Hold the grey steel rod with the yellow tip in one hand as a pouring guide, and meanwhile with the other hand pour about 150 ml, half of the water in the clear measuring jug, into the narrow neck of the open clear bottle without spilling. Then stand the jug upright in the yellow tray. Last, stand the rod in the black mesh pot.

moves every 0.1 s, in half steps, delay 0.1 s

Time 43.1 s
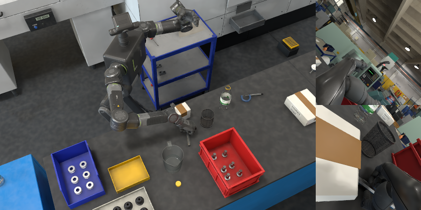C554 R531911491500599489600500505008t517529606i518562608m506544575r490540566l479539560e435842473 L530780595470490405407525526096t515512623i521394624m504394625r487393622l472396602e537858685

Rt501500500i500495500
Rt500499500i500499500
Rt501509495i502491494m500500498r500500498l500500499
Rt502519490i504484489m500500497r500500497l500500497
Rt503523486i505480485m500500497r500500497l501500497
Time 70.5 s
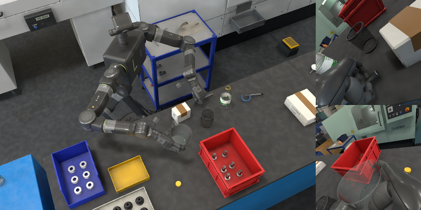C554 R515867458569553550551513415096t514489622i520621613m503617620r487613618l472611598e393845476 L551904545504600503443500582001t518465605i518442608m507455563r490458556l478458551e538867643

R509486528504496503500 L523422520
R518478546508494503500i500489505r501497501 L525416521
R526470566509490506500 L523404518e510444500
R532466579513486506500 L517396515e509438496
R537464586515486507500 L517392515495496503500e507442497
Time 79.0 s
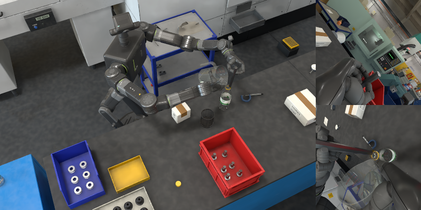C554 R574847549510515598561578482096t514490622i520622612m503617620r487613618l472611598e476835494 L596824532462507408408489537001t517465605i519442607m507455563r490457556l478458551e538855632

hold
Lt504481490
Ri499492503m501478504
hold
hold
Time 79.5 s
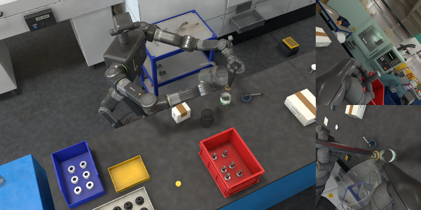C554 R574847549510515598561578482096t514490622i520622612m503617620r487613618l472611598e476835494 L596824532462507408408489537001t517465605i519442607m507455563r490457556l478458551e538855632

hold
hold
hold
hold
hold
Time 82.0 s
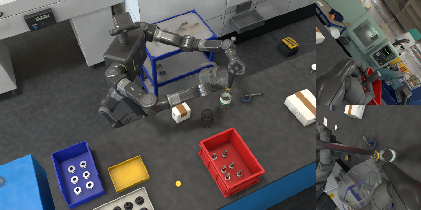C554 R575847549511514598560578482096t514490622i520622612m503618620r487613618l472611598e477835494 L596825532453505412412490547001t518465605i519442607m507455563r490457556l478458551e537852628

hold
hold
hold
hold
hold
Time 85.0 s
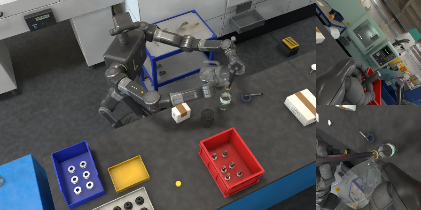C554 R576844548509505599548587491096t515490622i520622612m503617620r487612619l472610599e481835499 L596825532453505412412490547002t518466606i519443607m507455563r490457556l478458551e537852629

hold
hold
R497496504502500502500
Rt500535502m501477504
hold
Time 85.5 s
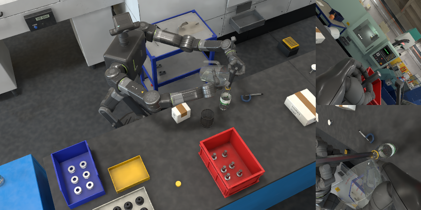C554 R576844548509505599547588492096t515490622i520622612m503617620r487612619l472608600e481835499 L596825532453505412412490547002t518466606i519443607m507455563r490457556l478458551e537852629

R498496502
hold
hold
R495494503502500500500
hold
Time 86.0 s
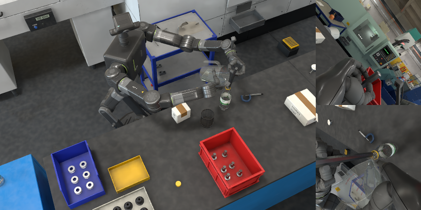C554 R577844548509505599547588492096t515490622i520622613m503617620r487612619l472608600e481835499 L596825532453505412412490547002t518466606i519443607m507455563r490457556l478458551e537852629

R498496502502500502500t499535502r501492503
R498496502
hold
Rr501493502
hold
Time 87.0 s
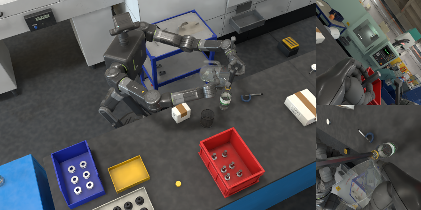C554 R577844548509504600545589493096t514490622i520622613m503617620r487613619l472609599e482835500 L596825532453505412412490547002t518466606i519443607m507455563r490457556l478458551e537852629

R496494501502500500500
hold
R497496504
R497496504502500502500
R497496504
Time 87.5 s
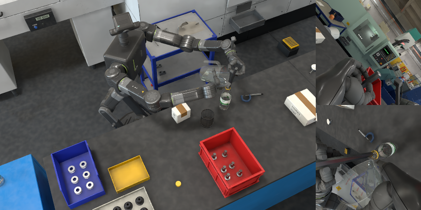C554 R577843548509503600545589493096t514490622i520622613m503617620r487613619l472609599e482835500 L596825532453505412412490547002t518466606i519443607m507455563r490457556l478458551e537852629

hold
hold
hold
hold
R497496504502500502500
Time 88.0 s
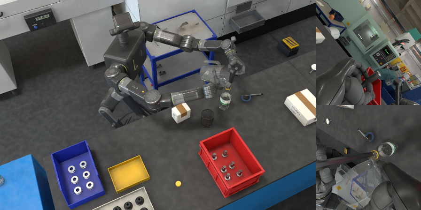C554 R577843548509503600545589494096t514490622i520622613m503617620r487613619l472609599e482835500 L596825532453505412412490547002t518466606i519443607m507455563r490457556l478458551e537852629

hold
hold
R496496501t502535502
hold
R496494501
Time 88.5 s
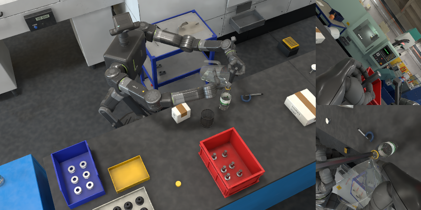C554 R577843548509502600544590494096t514490622i520622613m503617620r487613619l472610599e482835500 L596825532453505412412490547002t518466606i519443607m507455563r490457556l478458551e537852629

R498494502502500502500
hold
hold
hold
hold
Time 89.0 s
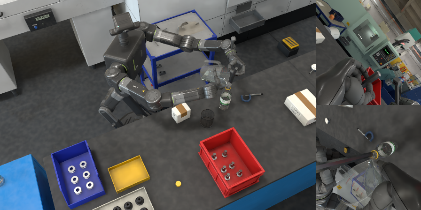C554 R577843547509502600543590495096t514490622i520622613m503617620r487612619l472610599e483835501 L596825532453505412412490547002t518466606i519443607m507455563r490457556l478458551e537852629

hold
hold
hold
hold
hold
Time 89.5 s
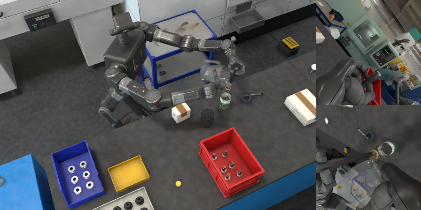C554 R577843547509502600543590495096t514490622i520622613m503617620r487612619l472610599e483835501 L596825532453505412412490547002t518466606i519443607m507455563r490457556l478458551e537852629

hold
hold
hold
Lt503480489
hold
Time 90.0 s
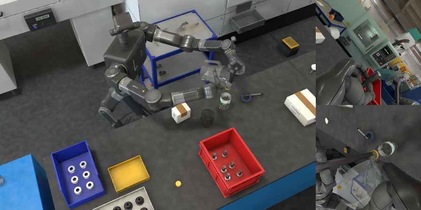C554 R577843547509502600543590495096t514490622i520622613m503617620r487612619l472610599e483835501 L596825532453505412412490547002t518466606i519443607m507455563r490457556l478458551e537852629

R497496504502500502500
hold
hold
hold
R498496502502500500500t500536502r501494502
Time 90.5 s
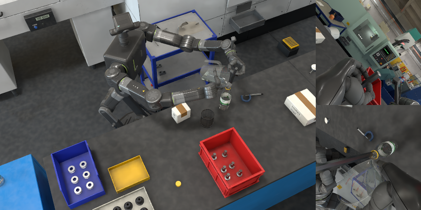C554 R577843547509501600542590495096t514490622i520622613m503617620r487612619l472610599e483835501 L596825532453505412412490547002t518466606i519443607m507455563r490457556l478458551e537852629

R495496503500500500500
R491502506494500491500
R488508510487500481500
R486512510482500476500
R486512510482500476500
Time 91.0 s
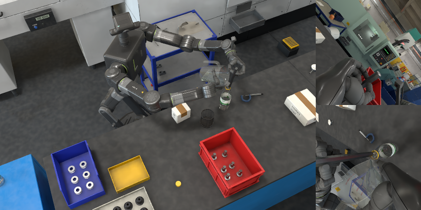C554 R576845548509506599549586491096t514490622i520622613m503617620r487613619l472610599e481835499 L596825532453505412412490547002t518466606i519443607m507455563r490457556l478458551e537852629

R488510508485500481500
R493508505490500486500
R495502503495500493500
hold
hold
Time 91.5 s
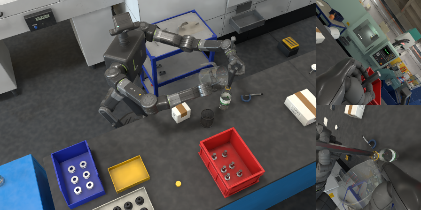C554 R575847549510514598560578483096t514490622i520622613m503617620r487613619l472610599e477836494 L596825532453505412412490547002t518466606i519443607m507455563r490457556l478458551e537852628

hold
hold
hold
R497496504
hold
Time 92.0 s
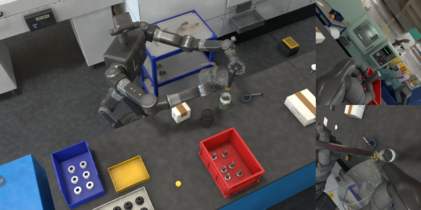C554 R575847549510514598560578483096t514490622i520622613m503617620r487613619l472610599e477836494 L596825532453505412412490547002t518466606i519443607m507455563r490457556l478458551e537852628

hold
hold
hold
hold
hold
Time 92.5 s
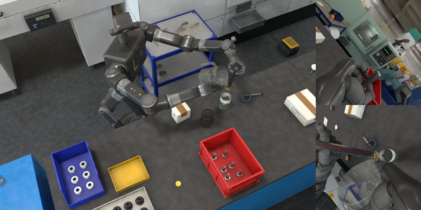C554 R575847549510514598560578483096t514490622i520622613m503617620r487613619l472610599e477836494 L596825532453505412412490547002t518466606i519443607m507455563r490457556l478458551e537852628

hold
hold
hold
hold
R493496507498500498500 L495490503
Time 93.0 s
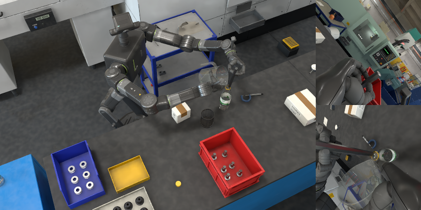C554 R575847549510514598560578483096t514490622i520622613m503617620r487613619l472610599e477836494 L596825532453505412412490547002t518466606i519443607m507455563r490457556l478458551e537852629

R486494512495500493500 L495482505
R476490518490500488500 L494472509
R468488519485500483500 L495466517
R464486508483502483500 L493468535
R462488485485504483500 L494474556
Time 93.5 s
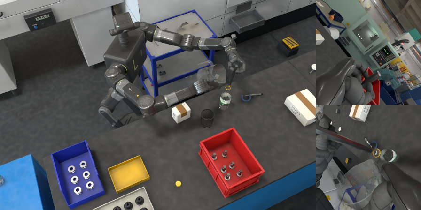C554 R571847552512521597567571477096t514490622i520622613m503617620r487613619l472610599e473835491 L595821533452505412412490547002t518466606i519443607m507455563r490457556l478458551e538850629

R465488449488506490500e453488469 L494482574
R466488419491510494500e449490468 L493484584
R469488395492512497500e443496467 L492488590
R468488388492512499500 L490488588
R466486386492512499500 L491486580
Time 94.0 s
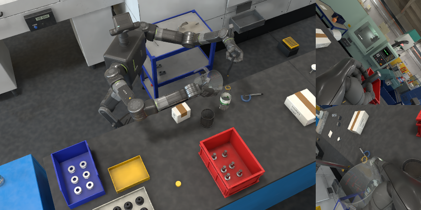C554 R563845534521528594570563465096t514490622i520622613m503617620r487613619l472610599e460832483 L594817552453505412412490546002t518466606i519443607m507455563r490457556l478458551e541856642

R466488388492514499500 L493490570
R461490389492516499500 L495490552
R455492390492518499500 L496494534
R449492393492518499500 L495496515
R444492394490520498500e438500483
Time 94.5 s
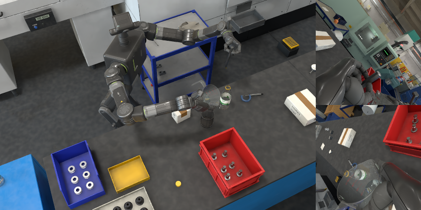C554 R555844506534534588565559452096t514490622i520622613m503617620r487613619l472610599e447833476 L594816564453505412412490547002t518466606i519443607m507455563r490457556l478458551e541860652

R442492396488520498500e435496486
R442494398488520498500
R442494398490520500500
R444494398490520500500
R441494400488520498500t502536502m501478504
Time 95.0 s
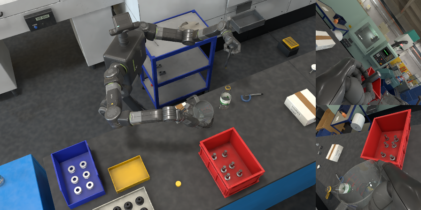C554 R542843479548541577556553437096t514490622i520622613m503617620r487613619l472610599e431834473 L593816564453505412412490547002t518466606i519443607m507455563r490457556l478458551e541860652

R438494405488522498500
R425496413488524498500
R414500425486526497500
R402506435484528497500
R397508442484530497500
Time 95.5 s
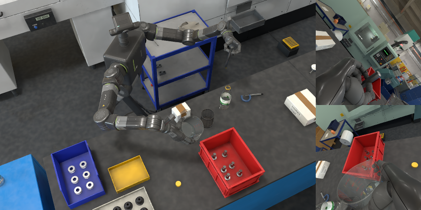C554 R526844456563548561543544421096t514490622i520622613m504617620r487613619l472610599e416837472 L593816564453505412412490547002t518466606i519443607m507455563r490457556l478458551e541860652

R394508446484532497500
R394508446484532497500
R394508446482530497500
R394510446482530497500
R393512450484530497500e422534536
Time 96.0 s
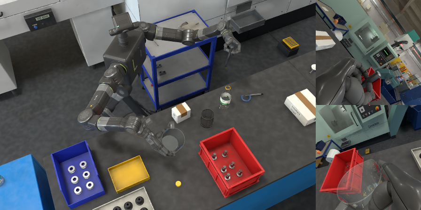C554 R501847440578552535521531407096t514489622i520622613m504617620r487612619l472610599e393843476 L593816564453505412412490547002t518466606i519443607m507455563r490457556l478458551e541860652

R392516456484530497500e428536540
R392524466484530497500e427538545
R391528474484530497500e423536555
R389538482484532497500
R387540485484532497500
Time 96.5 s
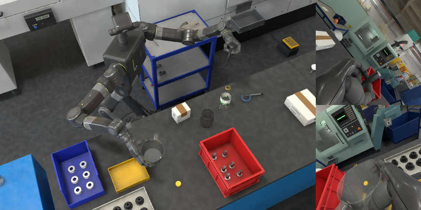C554 R475854429584553507497517402096t515489622i520622613m503617620r487612619l472610599e373852487 L593816564453505412412490547002t518466606i519443607m507455563r490457556l478458551e541859652

R390544490484530497500
R390544490484530497500e437540576
R396546491484528497500t500536502e450546574
R406548491486526497500
R432554494490520498500
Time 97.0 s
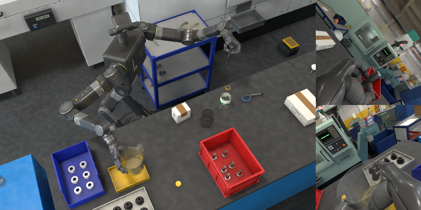C554 R451864425584550480474506404096t515489622i520622613m503617620r487612619l472610599e357861505 L593816564453505412412490547002t518466606i519443607m507455563r490457556l478458551e541860652

R456560496494512499500
R480558500496506499500
R494550501
R500534502
R500518502
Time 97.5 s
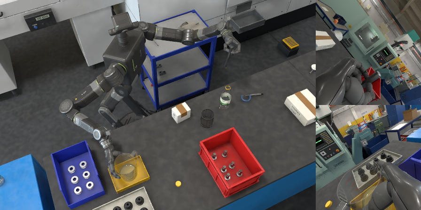C554 R441879423582548469464501407096t514489622i520622613m503617620r487612619l472610599e353869514 L593816564453505412412490547002t518466606i519443607m507455563r490457556l478458551e541859652

R499506504
hold
hold
hold
hold
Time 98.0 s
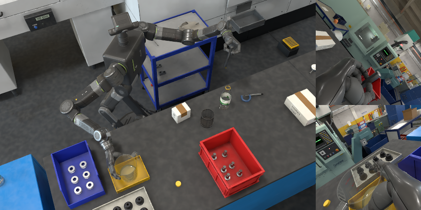C554 R441881423582548469464501407096t514489622i520622613m503617620r487612619l472610599e353870514 L593816564453505412412490547002t518466606i519443607m507455563r490457556l478458551e541859652

hold
R502496502 L504498503
hold
R502496502
hold
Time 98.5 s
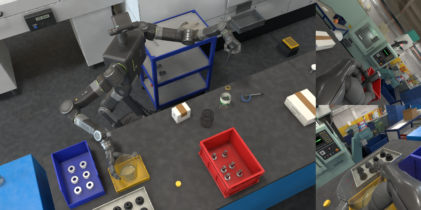C554 R441881423582548469464501407096t514489622i520622613m503617620r487612619l472610599e353870514 L593816564453505412412490547002t518466606i519443607m507455563r490457556l478458551e541859652

hold
hold
R500500502
R502504502e504516503
R499508504e506518503
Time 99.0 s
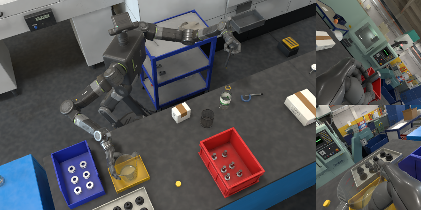C554 R441882422582548469464501407096t514489622i520622613m503617620r487612619l472610599e353870514 L593816564453505412412490547002t518466606i519443607m507455563r490457556l478458551e541859652

R499508504e501510504
R499508504e500504502
R499508504t499536501i501490504m500479503e500504502
R500494502
hold
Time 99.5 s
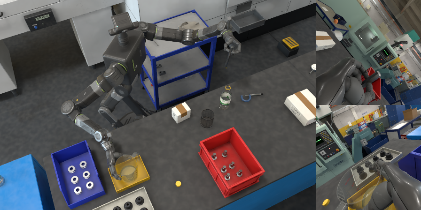C554 R441883423582548469465500406096t514489622i521621613m504617620r488612619l472610599e354873515 L593816565453505412412490547002t518466606i519443607m507455563r490457556l478458551e541859652

hold
hold
hold
hold
R499498504t500520503i500495503m500488503r500496501
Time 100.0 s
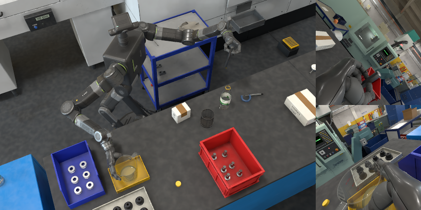C554 R441883422582548469464501407096t514490622i521622612m503617620r487613619l472610599e354872514 L593816564453505412412490547002t518466606i519443607m507455563r490457556l478458551e541859652

Rt500502500i500499500m500499500r500499500l500501500
Rt500499499i500501499m500501499r500501500
Rt500499499i500501499m500501499r500502499l500502499
Rt500499499i500502498m500501499r500502499l500503498
Rt501499499i500502498m500502498r500503498l500503498
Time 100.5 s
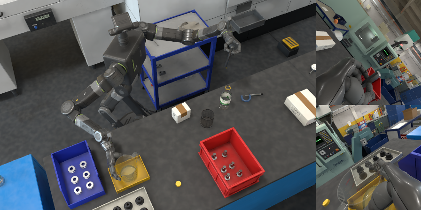C554 R441883423582548469465501406096t513486620i521623611m503619619r487615618l472611597e354872514 L594816564453505412412490547002t518466606i519443607m507455563r490457556l478458551e541859652

Rt501491497i500503498m500508493r501507494l501506495
Rt502479487i500504498m500510490r501511491l498513486
Rt499481488i500504498m501509492r501508493l497511488
Rt498488490m501504496r500509493
Rt500495495
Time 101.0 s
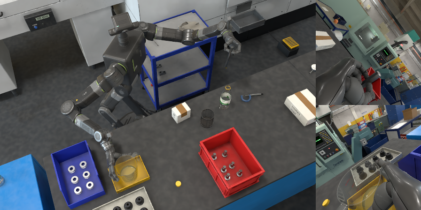C554 R441883423582548469464501407096t514467610i521629608m504630609r488626609l470622587e354872514 L593816564453505412412490547002t518466606i519443607m507455563r490457556l478458551e541859652

Rt502498498r500504497l499503496
hold
hold
hold
R495490505
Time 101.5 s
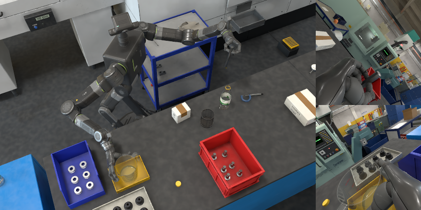C554 R441883423582548469464501407096t515463606i521629608m504631608r488631605l470623586e354872514 L593816564453505412412490547002t518466606i519443607m507455563r490457556l478458551e541859652

R488482508
R479468514
R472456521
R469440525498498500500
R473426526e478462522
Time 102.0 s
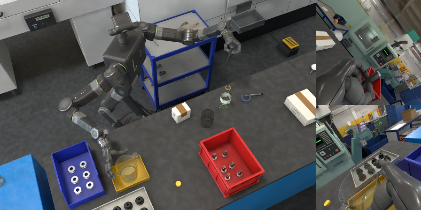C554 R437877425582548469464501407096t515463606i521629608m504631608r488631605l470623586e351869517 L593816564453505412412490547002t518466606i519443607m507455563r490457556l478458551e541859652

R481416525500496500500e481456515
R493412525500494502500e487458506
R521422518497490504500
R551434509493486507500
R584448499490482510500
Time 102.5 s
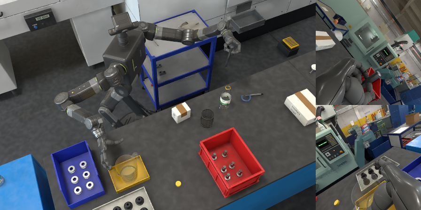C554 R436858431583549473469499405096t515463606i521629608m504631608r488631605l470623586e347859519 L593816565453505412412490547002t518466606i519443607m507455563r490457556l478458551e541859652

R603458493489480514500e543474419
R616464491489480514500
R619466493487480514500t500503503i500497503m500497503r500496503l501496504
R617472503488480512500t500509507i500491507m500491507r500490508l502492509
R618476512490480510500t500512509i500487510m500487510r500487510l502488511e568480427
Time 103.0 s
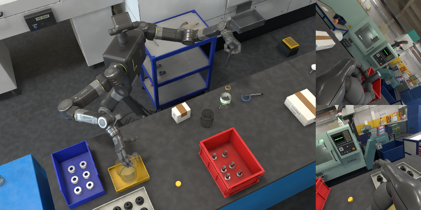C554 R459850429581555481484489402096t515464607i521629608m504630609r488630605l470622587e358851500 L593816564453505412412490547002t518466606i519443607m507455563r490457556l478458551e541859652

R616482521490480508500t500510507i500487509m500488509r500488509l501488509e571486434
R615486525491480506500t500507505i500488508m500488508r500488508l500489508
R615488529493482507500t500505503i500488507m500488507r500488507l500495504
R614490531493482507500t500504502i500490505m500489504r500494503l500497502
R613492537495482505500t500505503i500494503m500495502r500494502l500497502
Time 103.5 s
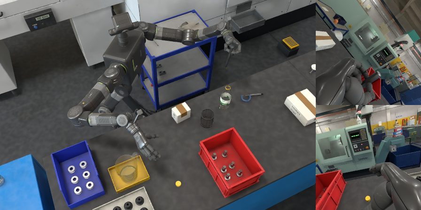C554 R490846434579561491504480402096t515479618i521608623m504609624r488609621l472605602e376846485 L594816564453505412412490547002t518466606i519443607m507455563r490457556l478458551e541859652

R610496543495482503500t500508504m500497500l500498501
R606500552497482504500t500508504
R603506560497482504500t500505502m500498500
R600508563500482502500t500504502r500499500
R600508563500484502500t500503501i500499501m500498501
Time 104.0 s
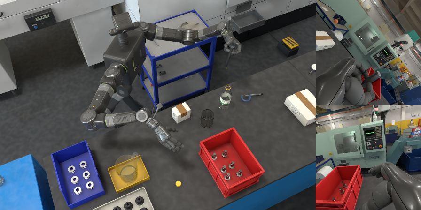C554 R517847446577564502520478405096t515489623i521602625m504603625r488605622l473600605e396843475 L594816564453505412412490547002t518466606i519443607m507455563r490457556l478458551e541859652

R598508565500484500500t500501501i500501500m500500501
R597510569500482500500e585490489
R590512574502484500500e580486494
R585514581504484501500e580490496
R580516586504484501500
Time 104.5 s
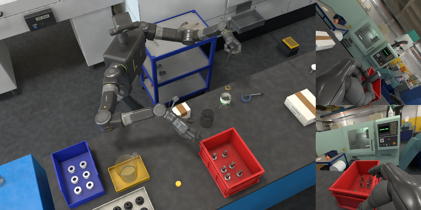C554 R541851463575564513533480408096t515490623i521603625m504603626r488604622l473600605e416841472 L594816564453505412412490547002t518466606i519443607m507455563r490457556l478458551e541859652

R577518587506484499500
R577518589506486499500
R575520591506486499500
R572520593506486501500
R568522596508484501500e576504518
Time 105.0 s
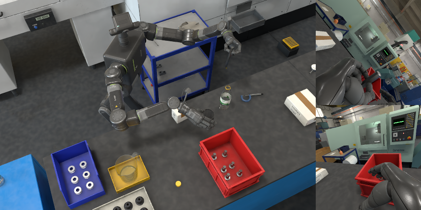C554 R558855482573564525544484412096t515490624i521603625m504603626r488604622l473600605e436841473 L594816564453505412412490547002t518466606i519443607m507455563r490457556l478458551e541859652

R559520600510486500500e571504521
R552520605512486500500e571504523
R549522607512488500500e568510527
R548520606512488500500
R546520604512488502500
